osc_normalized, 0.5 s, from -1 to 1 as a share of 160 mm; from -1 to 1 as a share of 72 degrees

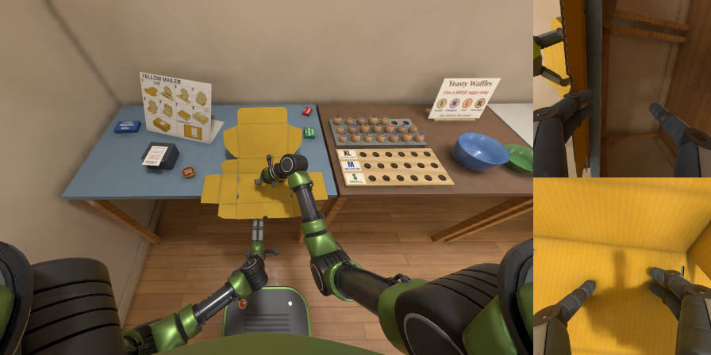R 594 -17 842, 41 4 -91, 22 -97 5, 74, tips 0 -46 146, 12 46 147, -12 46 147. L 412 32 760, 98 -3 -20, -20 1 -98, 75, tips 0 47 145, 12 -46 147, -12 -46 146. Base. Camera 100 -1 1575, 57 0 -82, 0 -100 0

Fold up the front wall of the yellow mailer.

[0.000, 0.000, 0.000, 0.000, 0.000, 0.000, -0.31, 0.000, -0.009, -0.001, 0.000, 0.000, 0.000, 0.000, 0.000, 0.000, 0.062, 0.012, 0.315, 0.009, 0.128, -0.045, -0.20, 0.000, 0.000, 0.000, 0.000, 0.000, 0.000, 0.000, 0.000, 0.000, 0.000, 0.000, 0.000]
